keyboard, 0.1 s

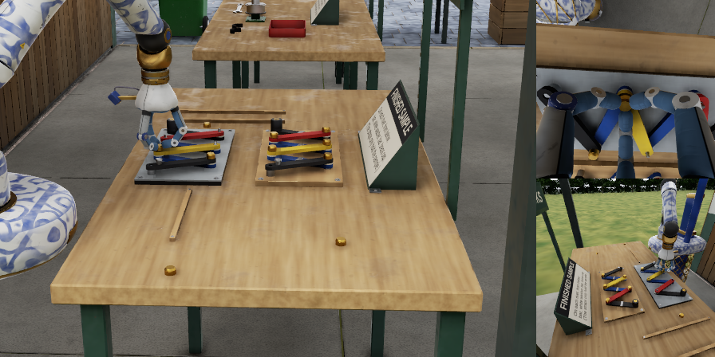R -241 595 1871, 0 100 0, 48 0 88, 13, tips 0 -15 132, 12 7 132, -12 7 132. Base. Camera 1491, 0 34 94, 100 0 0

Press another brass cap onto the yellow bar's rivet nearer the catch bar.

> f2 x13
